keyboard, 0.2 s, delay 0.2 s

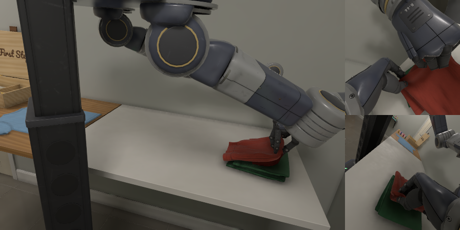R 369 363 662, -16 98 7, -89 -17 42, 2, tips 15 32 124, 22 49 125, 1 50 127, -13 48 122, -27 49 109. L 422 363 773, -16 98 8, -89 -18 43, 4, tips 14 -34 125, 22 -52 126, 7 -53 127, -13 -49 123, -28 -49 109. Base. Camera 462, 3 37 93, 100 -7 0

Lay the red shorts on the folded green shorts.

R> d3 r2 s1 x2 L> d3 s1 x4
